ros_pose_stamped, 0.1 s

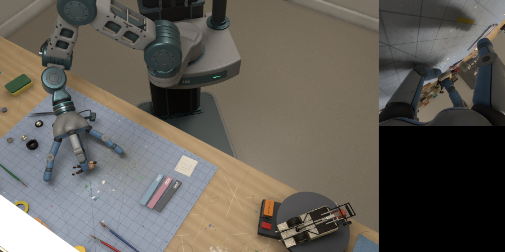R 440 -376 843, 83 16 -53, 52 11 85, 10, tips 0 -14 157, 107 0 151, 0 15 157, -107 0 150. Camera 1000 -190 1758, -56 13 -82, 22 97 0
pose: {position: {x: 0.4400, y: -0.3758, z: 0.8433}, orientation: {x: 0.554, y: 0.676, z: 0.374, w: 0.310}}
gripper: {position: 0.0103}
thumb: {thumb_x: 0.0000, thumb_y: -0.0142, thumb_z: 0.1574}
index: {index_x: 0.1071, index_y: 0.0000, index_z: 0.1506}
middle: {middle_x: 0.0000, middle_y: 0.0151, middle_z: 0.1575}
ring: {ring_x: -0.1073, ring_y: 0.0000, ring_z: 0.1505}

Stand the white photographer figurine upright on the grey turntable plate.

pose: {position: {x: 0.4402, y: -0.3749, z: 0.8572}, orientation: {x: 0.554, y: 0.676, z: 0.375, w: 0.309}}
gripper: {position: 0.0174}
thumb: {thumb_x: 0.0000, thumb_y: -0.0182, thumb_z: 0.1574}
index: {index_x: 0.1068, index_y: 0.0000, index_z: 0.1508}
middle: {middle_x: 0.0000, middle_y: 0.0201, middle_z: 0.1575}
ring: {ring_x: -0.1078, ring_y: 0.0000, ring_z: 0.1504}
